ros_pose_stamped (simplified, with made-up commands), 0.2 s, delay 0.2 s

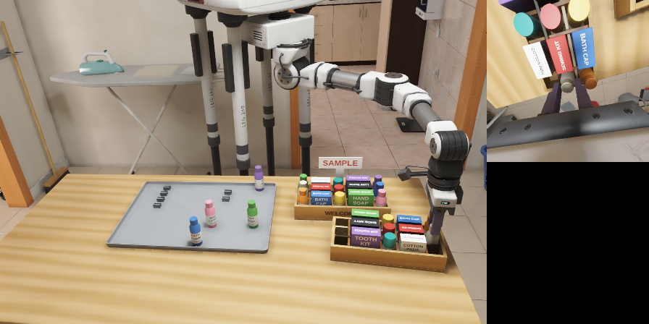R 903 -76 94, 1 -1 -100, -70 71 -1, 26. Base. Camera 1364 -864 759, -76 43 -49, 53 85 -7
pose: {position: {x: 0.9030, y: -0.0764, z: 0.0936}, orientation: {x: -0.377, y: 0.926, z: -0.005, w: 0.004}}
gripper: {position: 0.0265}
base: {forward: 0.0000, left: 0.0000, turn_left: 0.000}

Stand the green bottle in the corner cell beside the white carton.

pose: {position: {x: 0.8597, y: -0.1128, z: 0.1306}, orientation: {x: -0.373, y: 0.928, z: -0.006, w: 0.006}}
gripper: {position: 0.0375}
base: {forward: -0.0001, left: 0.0000, turn_left: 0.000}
